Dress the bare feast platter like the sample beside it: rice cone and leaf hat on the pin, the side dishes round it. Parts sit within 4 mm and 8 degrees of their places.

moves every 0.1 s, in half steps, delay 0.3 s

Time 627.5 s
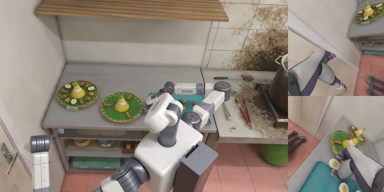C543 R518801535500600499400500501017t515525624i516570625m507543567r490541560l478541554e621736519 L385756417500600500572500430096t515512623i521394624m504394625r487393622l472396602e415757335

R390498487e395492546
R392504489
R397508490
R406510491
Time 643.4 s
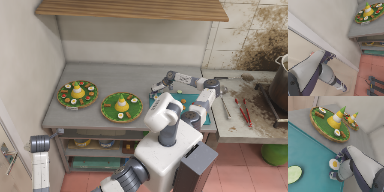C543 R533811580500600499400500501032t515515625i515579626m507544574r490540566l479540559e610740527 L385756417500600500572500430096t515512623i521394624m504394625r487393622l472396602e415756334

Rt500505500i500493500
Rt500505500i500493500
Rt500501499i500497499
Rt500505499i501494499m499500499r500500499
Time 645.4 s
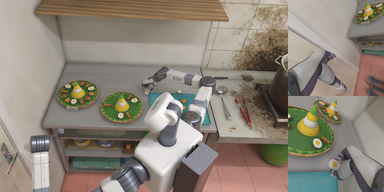C543 R514800584501600499411501545018t515523624i515567625m507544566r490541559l479541554e603738530 L385756417500600500572500430096t515512623i521394624m504394625r487393622l472396602e415756334

R444494492500542500500
R443494490500542500500
R443494490500540500500
R442496489500540500500
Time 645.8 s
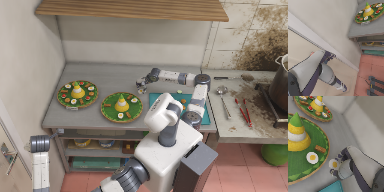C543 R502799583500600500427501568018t515523624i515567625m507544566r490541559l479541554e596736533 L385756417500600500572500430096t515512623i521394624m504394625r487393622l472396602e415756334

R443498488501542502500
R443498488501542502500e430496513
R445498486500542500500e424494509
R445498486500540500500e420494507
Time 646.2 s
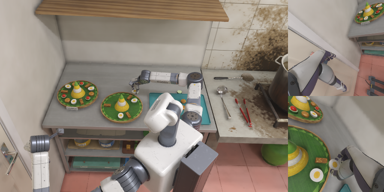C543 R491798581500600499448501585018t515523624i515567625m507544566r490541559l479541554e585736536 L385756417500600500572500430096t515512623i521394624m504394625r487393622l472396602e415756334

R442500483500540500500
R444500485500540500500
R442500483500542500500
R445500484500542500500
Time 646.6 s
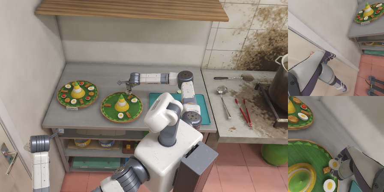C543 R481798579500600500473500596018t515523624i515567625m507544566r490541559l479541554e570735538 L385756417500600500572500430096t515512623i521394624m504394625r487393622l472396602e415756334

R444502482500540500500
R444504482500540500500
R444504482500540500500
R444504482500540500500
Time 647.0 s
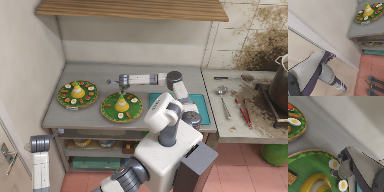C543 R470798575499600500501500600018t515523624i515567625m507544566r490541559l479541554e554736537 L385756417500600500572500430096t515512623i521394624m504394625r487393622l472396602e415756334

R446506481500540500500e404508462
R446506481500540497500e396506451
R450506483502538499500
R458506484500532500500
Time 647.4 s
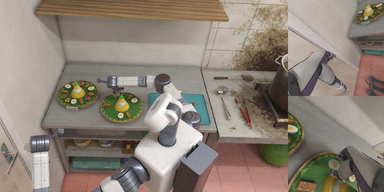C543 R459799572499600500528501596018t515523624i515567625m507544566r490541559l479541554e536738533 L385756417500600500572500430096t515512623i521394624m504394625r487393622l472396602e415756334

R472506489500522500500
R486504495500512500500
R494502499
hold
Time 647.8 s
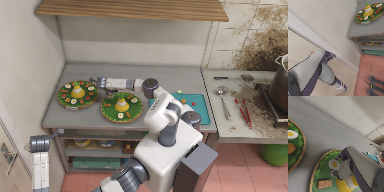C543 R450800568500600500550500587018t515523624i515567625m507544566r490541559l479541554e518740523 L384756417500600500572500430096t515512623i521394624m504394625r487393622l472396602e415756334

hold
hold
R501514502500498500500
R503528500500496500500
R503536500
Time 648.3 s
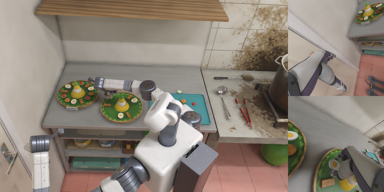C543 R448800568500600500553500585018t515523624i515567625m507544566r490541559l479541554e514741520 L385756417500600500572500430096t515512623i521394624m504394625r487393622l472396602e415756334

R502530499
R500522500
R500516500
hold
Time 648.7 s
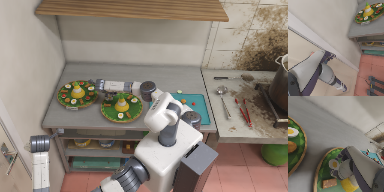C543 R449805568500600500551500586018t515523624i515567625m507544566r490541559l479541554e514743520 L385756417500600500572500430096t515512623i521394624m504394625r487393622l472396602e415756334

R500504500
hold
hold
Rt500503500i501497500
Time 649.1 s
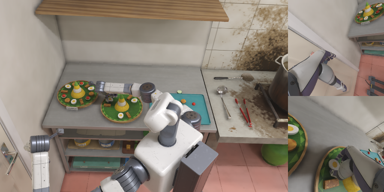C543 R449808568500600500551500586018t515523624i515567625m507544566r490541559l479541554e514745519 L385756417500600500572500430096t515512623i521394624m504394625r487393622l472396602e415756334

Rt500501500i500499500
Rt500498500i500502500
Rt500496500i500504500
Rt500490500i500512500m500500502r500500502l500499501
Rm500499505r500500503
Rt500495500m500500506r500500504l500499502
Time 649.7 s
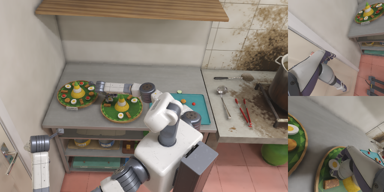C543 R449808568500600500551500586019t515522625i515568626m507544566r490541559l479541554e514745519 L385756417500600500572500430096t515512623i521394624m504394625r487393622l472396602e415756334

Rm500500505
Rt500501500m500500503l500500502
Rm500500502r500500502
R500490500l500500502
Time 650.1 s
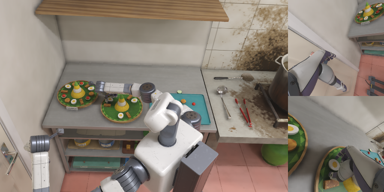C543 R449808568500600500551500586034t515513625i515580626m507543570r490541562l478540555e514745519 L385756417500600500572500430096t515512623i521394624m504394625r487393622l472396602e415756334

R500474500500500497500
R512458506r500499501l500500502
R533448518
R564452529r500499501e571464552
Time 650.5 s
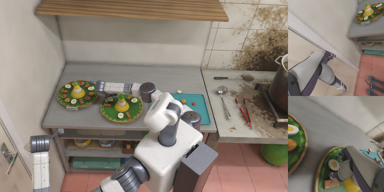C543 R449807568500600500551500586033t515514625i515580626m507544574r490541565l478540557e514745519 L385756417500600500572500430096t515512623i521394624m504394625r487393622l472396602e415756334

R591468534
R609486528l501499501
R615494524
R618496517498498501500
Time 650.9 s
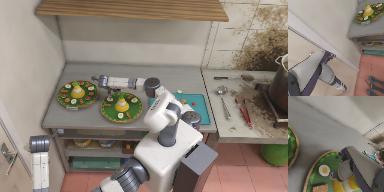C543 R457798572501600500551499586033t515514625i515580626m507544574r490540566l478540559e520740525 L384756417500600500572500430096t515512623i521394624m504394625r487393622l472396602e415756334

R617500512e621490532
R617502510e617486522
R618504507
R618504504
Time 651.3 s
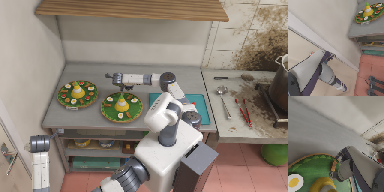C543 R479797576500600500551500586033t515514625i515580626m507544574r490540566l479539560e544737535 L385756417500600500572500430096t515512623i521394624m504394625r487393622l472396602e415756334

R617504502
R616504501
R617506500
R618508497499498498500
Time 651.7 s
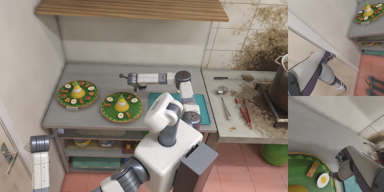C543 R502797578500600500551500586033t515514625i515580626m507544574r490540566l479539560e567735538 L385756417500600500572500430096t515512623i521394624m504394625r487393622l472396602e415756334

R618508497
R619508496
R616508495
R617508492
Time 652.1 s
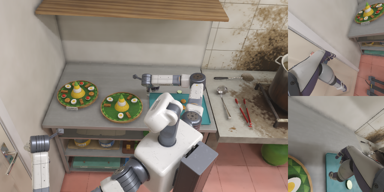C543 R525798578500600500550500587033t515514625i515580626m507544574r490540566l479539560e589736535 L385756417500600500572500430096t515512623i521394624m504394625r487393622l472396602e415756334

R617510492
R617510492
R617510492500498500500
R614510489
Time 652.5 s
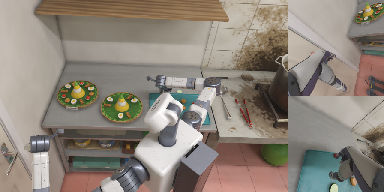C543 R548800577500600500550500587033t515514625i515580626m507544574r490540566l479539560e610736527 L385756417500600500572500430096t515512623i521394624m504394625r487393622l472396602e415756334

R612512489e572500426
R594512492e556504435 Le499506506
R569510496 Le500498500
R539506498
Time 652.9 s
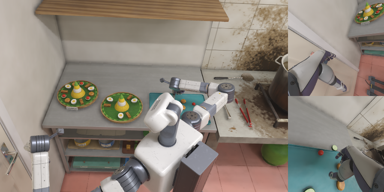C543 R570802575500600500549500587033t515514625i515580626m507544574r490540566l479539560e627736514 L385756417500600500572500430096t515512623i521394624m504394625r487393622l472396602e415756334

R520504497
hold
hold
hold
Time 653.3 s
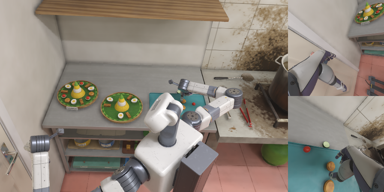C543 R583804574500600500549500587033t515514625i515580626m507544574r490540566l479539560e635736503 L385756417500600500572500430096t515512623i521394624m504394625r487393622l472396602e415756334

R501516502
R503532500
R503540500
R501534502
R500524500
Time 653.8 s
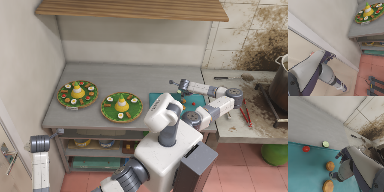C543 R583804574500600500549500587033t515514625i515580626m507544574r490540566l479539560e636736503 L385756417500600500572500430096t515512623i521394624m504394625r487393622l472396602e415756334

R500516500
R500508500
hold
hold
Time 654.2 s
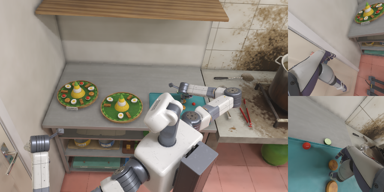C543 R584811574500600499549500587033t515514625i515580626m507544574r490540566l479539560e634736505 L385756417500600500572500430096t515512623i521394624m504394625r487393622l472396602e415756334

hold
Rt500505500i500495500
hold
Rt500505500i500495500
Rt500504500i500494500
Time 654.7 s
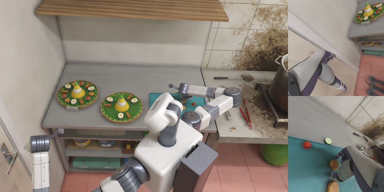C543 R584812574500600500549500587033t515514625i515580626m507544574r490540566l479539560e634736505 L385756417500600500572500430096t515512623i521394624m504394625r487393622l472396602e415756334

Rt500504500i500493500
Rt500504500i500494500
Rt500501500i500498500
Rt500505499i501494499r500500499l500500499
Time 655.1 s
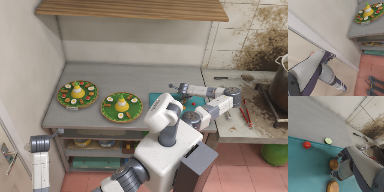C543 R584812574500600500549500587024t515520625i515573626m507544574r490540566l479539560e634736505 L385756417500600500572500430096t515512623i521394624m504394625r487393622l472396602e415756334

Rt500506498i501493498m500500497r500500497l500500498
Rt500508498i501491498l501500497
R500492500501500502500m500500497r500500497
R497478500t501507499i501493499m500500497r500500497l501500497
R479462496m500500497
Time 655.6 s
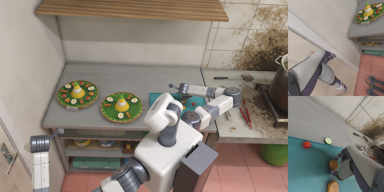C543 R584812574500600500549500587021t515521624i515570626m507544573r490540565l479539559e634736505 L385756417500600500572500430096t515512623i521394624m504394625r487393622l472396602e415756334

R449454488
R417456482i500494499m500500497r499501498l500501499
R399466478
R390474477
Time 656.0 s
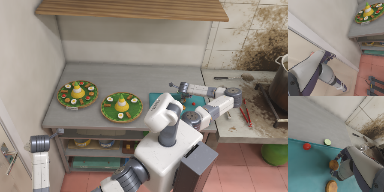C543 R583810574500600500549500587020t515521624i515569625m507544570r491540562l479539556e635736504 L385756417500600500572500430096t515512623i521394624m504394625r487393622l472396602e415756334

R389482476r500501499l500501499
R389486476
R389490476
R388492477e408496564
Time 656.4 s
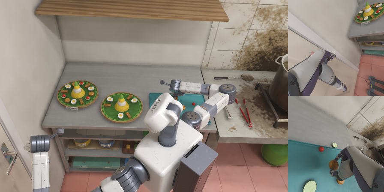C543 R565801570500600500549500587020t515521624i515569626m507544566r490540560l479540554e627736513 L385756417500600500572500430096t515512623i521394624m504394625r487393622l472396602e415756334

R386494475e401492562
R386496475
R388498477
R388500477
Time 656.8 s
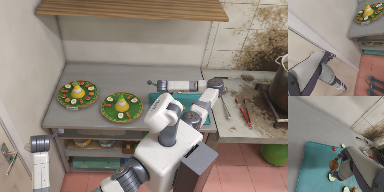C543 R546799566500600500549500587020t515521624i515569626m507544566r490541559l479541553e611736526 L385756417500600500572500430096t515512623i521394624m504394625r487393622l472396602e415756334

R388504474
R391508474e388502524
R395510476
R411508482
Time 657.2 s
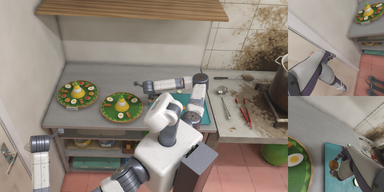C543 R521798560500600500549500587020t515521624i515569626m507544566r490541559l479541553e590736535 L385756417500600500572500430096t515512623i521394624m504394625r487393622l472396602e415756334

R436510485
R461506492
hold
hold
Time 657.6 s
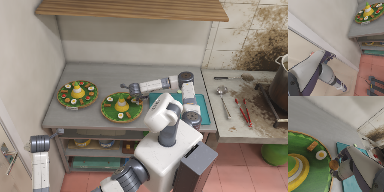C543 R501800556500600500549500587020t515521624i515569626m507544566r490541559l479541553e570737538 L384756417500600500572500430096t515512623i521394624m504394625r487393622l472396602e415756334

R500502500
hold
hold
hold
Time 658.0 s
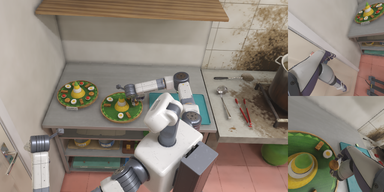C543 R496801554500600500549500587020t515521624i515569626m507544566r490541559l479541553e565738538 L385756417500600500572500430096t515512623i521394624m504394625r487393622l472396602e415756334

R501512502
R505526504
R504534502
R501530502
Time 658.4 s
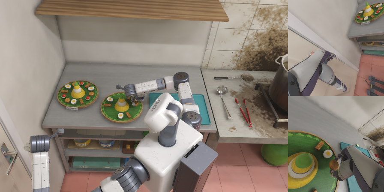C543 R496801554500600500549500587020t515521624i515569626m507544566r490541559l479541553e565738538 L385756417500600500572500430096t515512623i521394624m504394625r487393622l472396602e415756334

R500522500
R500516500
hold
hold
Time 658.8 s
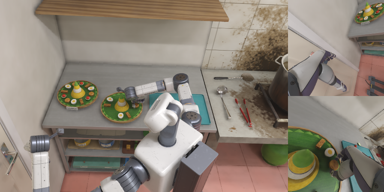C543 R496807555500600500549500587020t515521624i515569626m507544566r490541559l479541553e565740538 L385756417500600500572500430096t515512623i521394624m504394625r487393622l472396602e415756334

hold
Rt500505500i501495499
Rt500502500i500498500
Rt500499500i500501500
Rt500497500i500503500
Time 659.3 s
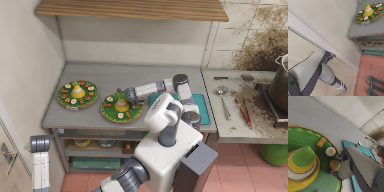C543 R496809555500600500549500587020t515521624i515569626m507544566r490541559l479541553e564741538 L385756417500600500572500430096t515512623i521394624m504394625r487393622l472396602e415756334

Rt500495500i500505500
Rt500491500i500511500m500500504r500500502l500499502
Rt500495500i500508500m500500506r500499504l500498503
Rr500499504
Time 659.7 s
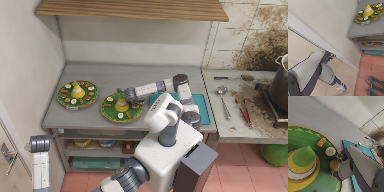C543 R496809555500600500549500587023t515519624i515571626m507544566r490541559l479541553e564741538 L385756417500600500572500430096t515512623i521394624m504394625r487393622l472396602e415756334

Rm499500504r500500504l501499503
Rr500500502
R500498500m500500502r500500502
R500486500499500498500m500500501r500500502l500500502
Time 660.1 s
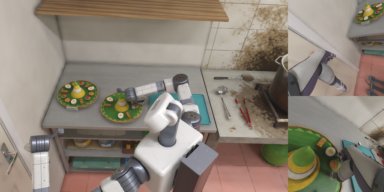C543 R496809555500600500549500587034t515513624i515580626m507544572r490540563l478539556e564741538 L385756417500600500572500430096t515512623i521394624m504394625r487393622l472396602e415756334

R504472499499498498500e508480501
R530462493500490500500
R560462487500482500500
R589472478500472500500
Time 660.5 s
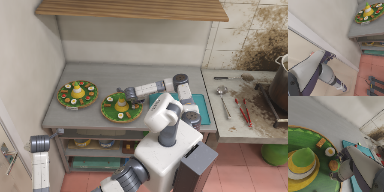C543 R496807555500600500549500587034t515513624i515580626m506544574r490540566l479539559e564741538 L385756417500600500572500430096t515512623i521394624m504394625r487393622l472396602e415756334

R602480476500466500500
R608490474500464500500
R608494474500464500500
R606498475499464498500
